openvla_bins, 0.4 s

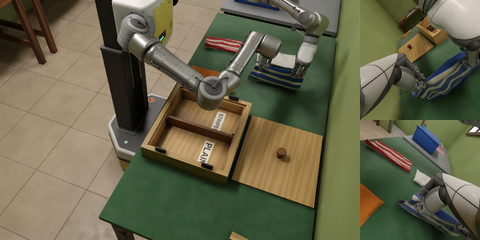R 390 -253 1466, -1 63 78, 36 -72 59, 0, tips 17 38 133, 24 53 134, 6 51 136, -11 52 132. L 532 -215 1411, -1 63 78, 37 -72 59, 0, tips 17 -40 136, 26 -52 135, 6 -52 136, -11 -52 131. Base. Camera 1064, 1 -63 -77

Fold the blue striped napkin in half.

122 147 130 128 128 128 1 128 128 128 128 128 128 128 128 128 128 128 128 122 151 131 128 128 126 0 128 128 128 128 128 128 128 128 128 128 128 128 128 128 128
